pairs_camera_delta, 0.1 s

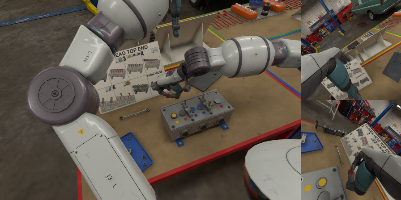R 85 -21 827, 14 59 79, -88 -29 38, 8, tips 24 37 133, 26 76 136, 9 56 81. L 72 -298 692, 9 67 73, 32 68 -66, 119, tips 22 14 152, 30 -130 154, 6 -130 154. Base. Camera 752, -9 -67 -73

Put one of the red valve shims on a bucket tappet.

R: position x=+1 y=+4 z=-26 rotation rx=+2.0 ry=+6.8 rz=+5.8 grip=-8 thumb thumb_x=+0 thumb_y=+4 thumb_z=-2 index index_x=+1 index_y=-4 index_z=-1 middle middle_x=+0 middle_y=+0 middle_z=+0 | base forward=+0 left=+0 turn_left=+0.0
